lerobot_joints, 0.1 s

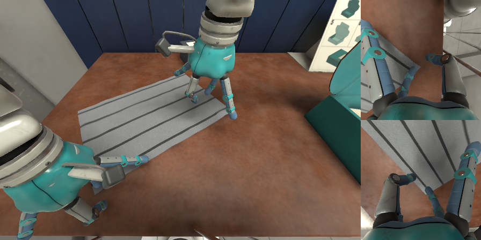R joints 97 28 -109 105 84 -52 145, 385 -52 90, 8 4 -100, 67 -74 2, 30, tips 0 -22 123, 94 0 111, 0 22 123, -90 0 114. L joints 78 39 -116 137 -127 56 -21, 182 150 31, -13 -9 -99, -79 -59 16, 30, tips 0 22 123, 96 0 109, 0 -22 123, -96 0 109. Torso joints 500. Base. Head 0 52. Camera 152 0 287, 62 0 -79, 0 -100 0
{"right_j1.pos": 97.3, "right_j2.pos": 27.7, "right_j3.pos": -109.4, "right_j4.pos": 105.1, "right_j5.pos": 84.4, "right_j6.pos": -51.5, "right_j7.pos": 145.2, "right_grip.pos": 24, "right_thumb_x.pos": 0.0, "right_thumb_y.pos": -21.7, "right_thumb_z.pos": 123.0, "right_index_x.pos": 93.6, "right_index_y.pos": 0.0, "right_index_z.pos": 110.8, "right_middle_x.pos": 0.0, "right_middle_y.pos": 21.9, "right_middle_z.pos": 123.2, "right_ring_x.pos": -90.0, "right_ring_y.pos": 0.0, "right_ring_z.pos": 113.8, "left_j1.pos": 78.0, "left_j2.pos": 39.0, "left_j3.pos": -116.3, "left_j4.pos": 136.7, "left_j5.pos": -126.7, "left_j6.pos": 55.7, "left_j7.pos": -21.2, "left_grip.pos": 24, "left_thumb_x.pos": 0.0, "left_thumb_y.pos": 21.8, "left_thumb_z.pos": 123.1, "left_index_x.pos": 95.9, "left_index_y.pos": 0.0, "left_index_z.pos": 108.9, "left_middle_x.pos": 0.0, "left_middle_y.pos": -21.8, "left_middle_z.pos": 123.4, "left_ring_x.pos": -96.0, "left_ring_y.pos": 0.0, "left_ring_z.pos": 108.7, "t1.pos": 500.4, "forward.pos": 0.0, "left.pos": 0.0, "turn_left.pos": 0.0, "pan.pos": 0.1, "tilt.pos": 51.9}

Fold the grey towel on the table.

{"right_j1.pos": 97.3, "right_j2.pos": 27.0, "right_j3.pos": -109.2, "right_j4.pos": 104.8, "right_j5.pos": 85.2, "right_j6.pos": -52.2, "right_j7.pos": 145.6, "right_grip.pos": 24, "right_thumb_x.pos": 0.0, "right_thumb_y.pos": -21.9, "right_thumb_z.pos": 122.8, "right_index_x.pos": 96.9, "right_index_y.pos": 0.0, "right_index_z.pos": 107.6, "right_middle_x.pos": 0.0, "right_middle_y.pos": 21.8, "right_middle_z.pos": 123.2, "right_ring_x.pos": -93.7, "right_ring_y.pos": 0.0, "right_ring_z.pos": 110.5, "left_j1.pos": 80.6, "left_j2.pos": 40.7, "left_j3.pos": -114.1, "left_j4.pos": 140.1, "left_j5.pos": -124.3, "left_j6.pos": 58.9, "left_j7.pos": -17.5, "left_grip.pos": 24, "left_thumb_x.pos": 0.0, "left_thumb_y.pos": 21.6, "left_thumb_z.pos": 123.1, "left_index_x.pos": 96.8, "left_index_y.pos": 0.0, "left_index_z.pos": 108.0, "left_middle_x.pos": 0.0, "left_middle_y.pos": -21.7, "left_middle_z.pos": 123.4, "left_ring_x.pos": -96.1, "left_ring_y.pos": 0.0, "left_ring_z.pos": 108.5, "t1.pos": 500.4, "forward.pos": 0.0, "left.pos": 0.0, "turn_left.pos": 0.0, "pan.pos": 0.1, "tilt.pos": 51.8}
